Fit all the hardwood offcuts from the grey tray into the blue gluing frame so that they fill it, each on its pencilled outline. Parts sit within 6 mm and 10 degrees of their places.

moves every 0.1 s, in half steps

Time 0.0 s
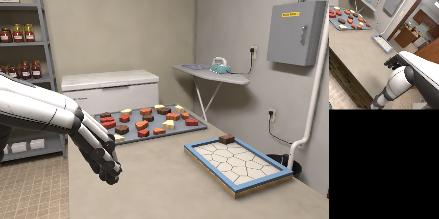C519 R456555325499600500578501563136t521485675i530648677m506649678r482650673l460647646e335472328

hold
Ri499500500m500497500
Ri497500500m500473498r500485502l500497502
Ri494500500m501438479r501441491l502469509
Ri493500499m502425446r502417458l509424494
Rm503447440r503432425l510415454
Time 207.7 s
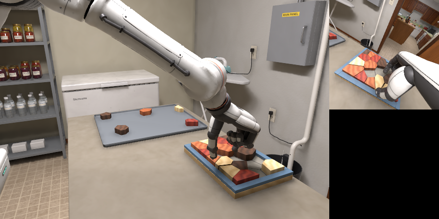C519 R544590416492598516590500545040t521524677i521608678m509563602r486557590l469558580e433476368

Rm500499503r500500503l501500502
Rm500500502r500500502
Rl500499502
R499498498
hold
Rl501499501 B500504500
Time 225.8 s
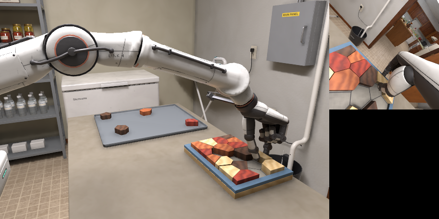C519 R577599426509599486587499550012t521543677i522589678m509563592r486559582l469558575e450509380

Rt500502500i500498500r500500499
Rt500499500i500501500r500499500
Rt500499500i500502500r500500501
Rt500499500i500502500
Rt500498500i499503500
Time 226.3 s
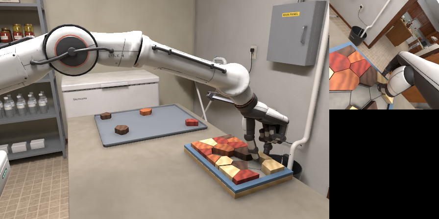C519 R577599426509599486587499550015t520541677i522590678m509563592r486559583l469558574e450509380

Rt500497499i499503500
Rt500498500i499503500
R497498499t501500500i500503500
Rt500501500i500502500
Rt500501500
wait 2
R499490498
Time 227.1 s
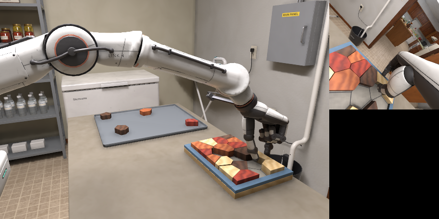C519 R577599426509599486587499550018t521539677i522594678m509563592r486559583l469558574e450509380

R499484498
R497474499i500499500m500500503r500499503l500499502
R495472498t501497500i500502500m500501506r501497505l499500504
R485474506500494500500t501492500i500507500m500499506r501497505l500499505
R473482513501486502500t501487500i500513500m500500504r500498505l501500504
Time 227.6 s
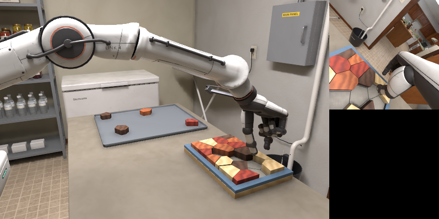C519 R575593427510599486585499552026t521534677i522599678m509562598r487556588l469557579e449505379

R457486521501478502500t500488500i500511500m499500503
R444488526501472502500m499499507r499500503l500500502
R432490533501466502500r500500502l500500502
R427494538504462503500r500501502
R425496539505462504500r500501502l500499502
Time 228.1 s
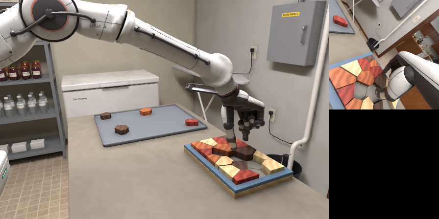C519 R559591436513599491566499575040t521524677i522609678m508561605r486556593l469557582e443492379

R423498538503462505500
R424498540503460505500l501499501
R424500540503460505500l501499501
R425500539501462506500
R425498539501462506500
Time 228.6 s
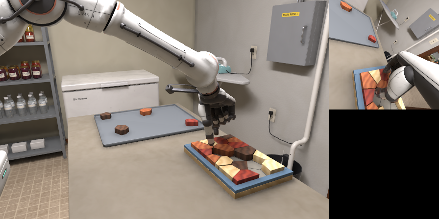C519 R539591447513599496535500594040t521524677i522609678m508561605r486557594l470556584e437485379

R424498540502462508500
R424498540501460506500
R424500540501460506500
R425498539501462506500
R427498538501462506500
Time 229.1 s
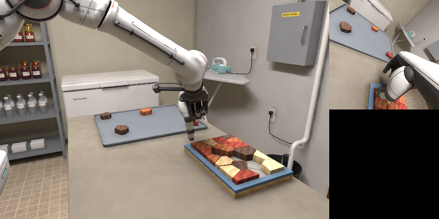C519 R519591458511599500499500600040t521524677i522609678m508561605r486557594l470556584e434482382

R425500539501460506500
R425500539499462507500
R425500539498462505500
R424498540498460505500
R425498539498462505500
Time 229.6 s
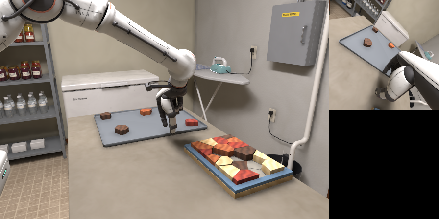C519 R499591469507600503463500593040t521524677i522609678m508561605r486557594l470556584e431483388

R426498541498462505500
R425498539498462505500
R424500540498460505500
R425500539497462504500
R425500539497462504500
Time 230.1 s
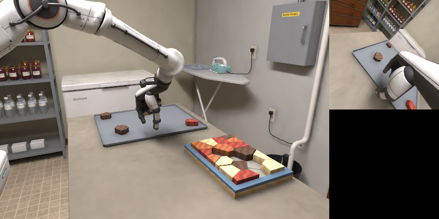C519 R481591479504600503435500576040t521524677i522609678m508561605r486557594l470556584e428486396

R424498540496460505500
R428502540496462505500
R426506541497462504500
R425510539497462504500
R425512539497462504500
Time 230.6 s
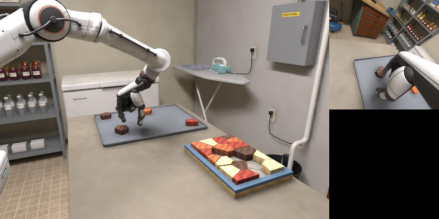C519 R459593492501600501410500544040t521524677i522609678m508561605r486557594l470556584e424493408

R434514534496468502500
R447514527496474502500
R462512519498482501500
R476510511500488500500
R487504505501494502500
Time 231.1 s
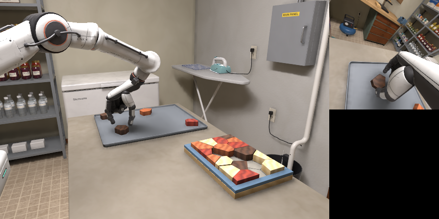C519 R448597498500600500403501526040t521524677i522609678m508561605r486557594l470556584e421501416

hold
hold
hold
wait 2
R500496496
hold
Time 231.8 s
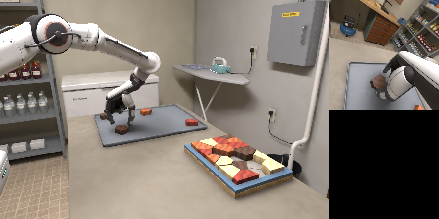C519 R448597498500600500403500526040t521524677i522609678m508561605r486557594l470556584e421501416

hold
hold
R499502498
R499508498
R499516498
R499520498
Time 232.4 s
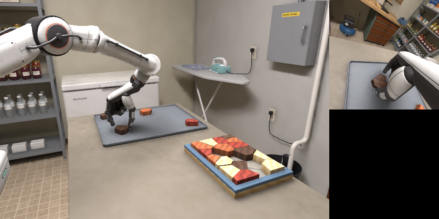C519 R448600498499600500403499526040t521524677i522609678m508561605r486557594l470556584e421502416

R501520497
R501518497t500504500i499497500
R499510498t500506500i499495500
R498502496t500506500i500494500
R498498496t500506500i500494500
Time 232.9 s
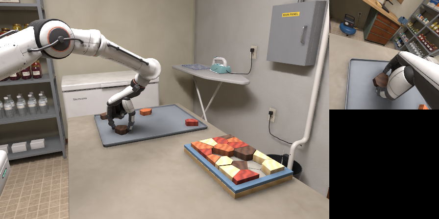C519 R448603498499600500403500526033t521529677i521605679m508561605r486557594l470556584e422504417

Rt500502499i500497499
Rt501506499i501493499m500501498r500501497l500500498
Rm500500495r500500496l501501496
Rr500500496
Rt500507499m500500495r500500496l501501496
Rm501500496r500500496l500501497
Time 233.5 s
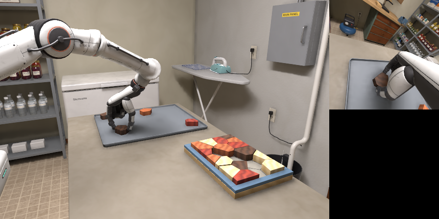C519 R448603498499600500403500526033t522529677i522604678m509561599r486557589l470557580e422504417

R499492498m501500496r500501496l500501497
R499484498m500500496r500501496l500501497
R499476498
R500472496m500501497r499501497l500501498
R507460492500506500500
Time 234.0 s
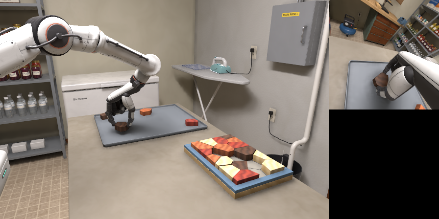C519 R448598498500600500404500526033t521529677i522604678m509562593r486558583l469559575e421502416

R516450487500514500500t501506499m500501498r499502498
R525452479500522500500
R529466475500528500500
R537478473500532500500
R543486470500536500500
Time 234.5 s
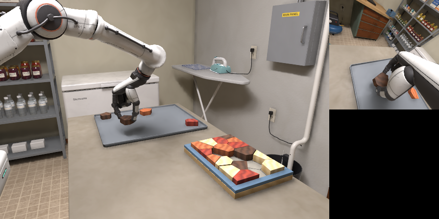C519 R456589492500600499413500549033t522529677i522604678m509563592r485560582l469559575e422492409

R543492467500538500500
R543494467502538499500
R545496466502538499500
R545498466502538499500
R543498467502538499500
